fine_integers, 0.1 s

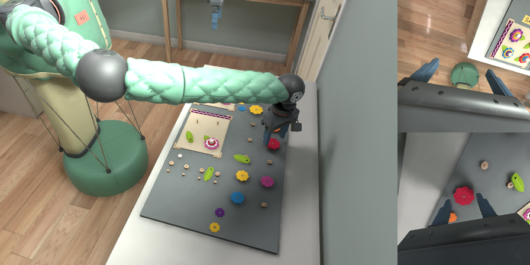R 961 -330 51, 0 0 -100, -76 -65 0, 58. L 668 177 208, 0 0 -100, 0 -100 0, 110. Camera 839 -1006 739, -14 68 -72, 98 21 0
96066,-33012,5115,-28469,13192,-10,5788,66819,17746,20797,31415,12,-4,11000

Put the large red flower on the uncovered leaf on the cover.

96073,-32987,4773,-28589,13043,-47,5788,66804,17732,20814,31408,12,-7,11000
